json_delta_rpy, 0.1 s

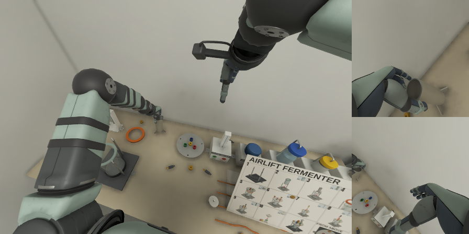R 458 -22 512, 0 0 -100, 100 0 0, 81, tips 13 -10 103, 18 89 104, 3 90 105, -11 90 102. L 619 280 131, 0 0 -100, -100 1 0, 41, tips 13 -2 105, 13 -76 105, 5 -37 62, -8 -34 56. Base. Camera 132 24 717, 65 19 -73, 28 -96 0

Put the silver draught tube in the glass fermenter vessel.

{"right": {"position": {"x": -0.5, "y": -0.3, "z": 0.2}}, "left": {"position": {"x": -0.4, "y": 0.0, "z": 0.1}, "index": {"index_x": 0.0, "index_y": 1.5, "index_z": 0.0}}}
